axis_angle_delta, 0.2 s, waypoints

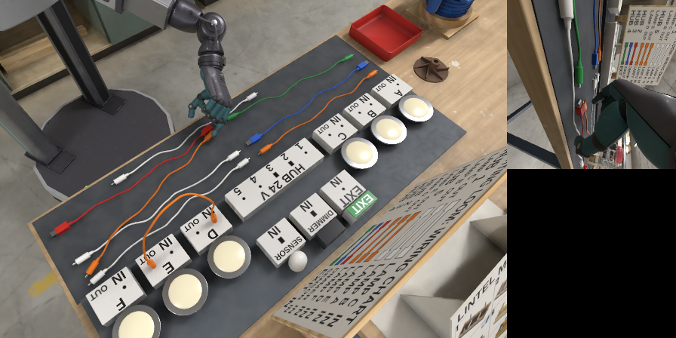R 624 -53 31, -22 -76 -62, 96 -28 0, 43, tips 15 5 121, 15 90 121, 6 36 87, -8 31 78, -18 32 70. Base. Camera 984 -482 769, -22 44 -87, 89 46 1

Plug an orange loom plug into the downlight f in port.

position: -0.9 0.3 -1.5; rotation: 0.12 -0.12 0.99 0.3; gripper: 4.3; thumb: 0.0 0.1 0.0; index: 0.0 -0.1 0.0; middle: 0.0 0.0 0.0; ring: 0.0 0.0 -0.1; little: 0.0 0.0 0.0
base: 0.0 0.0 0.0
